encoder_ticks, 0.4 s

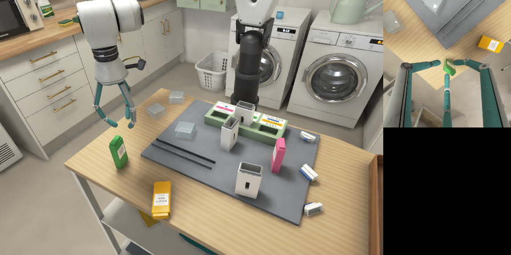R joints 91 31 -105 88 91 -76 33, 641 -143 165, 0 0 -100, 92 40 0, 40, tips 0 -26 199, 22 13 199, -23 13 200. Torso joints 498. Base. Camera 989 346 601, -63 -44 -64, -55 83 -3
3083,2401,856,3051,3085,1186,2426,40,0,-26,199,22,13,199,-23,13,200,498,0,0,2048

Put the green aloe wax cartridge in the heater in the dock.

3055,2382,856,2963,3080,1198,2423,40,0,-26,199,23,13,199,-23,14,199,501,0,0,2048
